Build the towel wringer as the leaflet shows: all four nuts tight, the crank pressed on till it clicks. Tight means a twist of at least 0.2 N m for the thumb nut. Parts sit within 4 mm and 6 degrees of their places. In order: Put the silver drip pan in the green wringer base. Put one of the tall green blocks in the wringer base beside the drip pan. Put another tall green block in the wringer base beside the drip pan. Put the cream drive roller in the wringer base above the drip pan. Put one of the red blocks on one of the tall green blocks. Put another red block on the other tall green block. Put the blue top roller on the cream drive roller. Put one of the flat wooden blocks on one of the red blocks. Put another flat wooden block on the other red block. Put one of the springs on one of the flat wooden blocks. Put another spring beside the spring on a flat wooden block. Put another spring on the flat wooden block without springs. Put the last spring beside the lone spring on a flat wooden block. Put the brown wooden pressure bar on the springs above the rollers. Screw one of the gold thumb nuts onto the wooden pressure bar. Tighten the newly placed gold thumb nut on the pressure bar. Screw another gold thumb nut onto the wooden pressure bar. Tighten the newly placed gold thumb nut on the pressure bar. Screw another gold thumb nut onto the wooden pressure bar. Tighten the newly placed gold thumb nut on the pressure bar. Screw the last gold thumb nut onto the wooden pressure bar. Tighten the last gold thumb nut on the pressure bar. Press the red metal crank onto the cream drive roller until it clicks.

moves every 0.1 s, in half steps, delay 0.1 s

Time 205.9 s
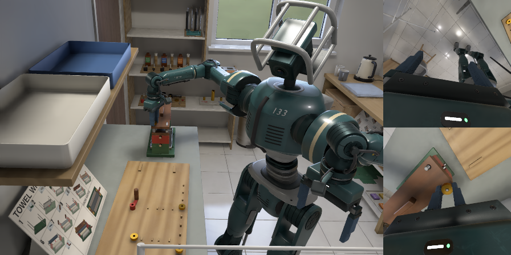C527 R466673590500600501451501413025e530615627 L584628390500600499447500585110e657594394

R500500500500602500500
R500500500500600500500
R500500500500600500500
R500500500500602500500e502502501
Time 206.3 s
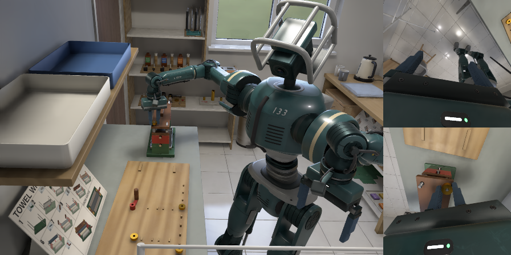C527 R465673590500600501405501469025e530615627 L584629390500600499447500585110e657594394

R500500500500602500500
R500500500500602500500
R500500500500602500500e503506499
R500500500500600500500
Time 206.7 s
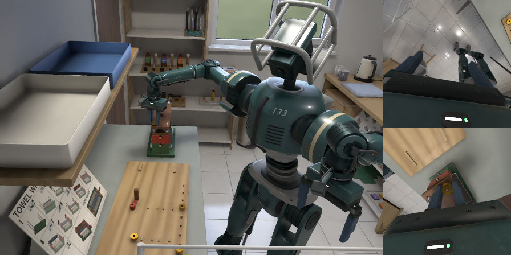C527 R465673590501600501409500542025e530615627 L584628390500600499447500585110e657594394

R500500500499600502500
R500500500499600502500
R500500500500602500500
R502500501500594500500e502502501
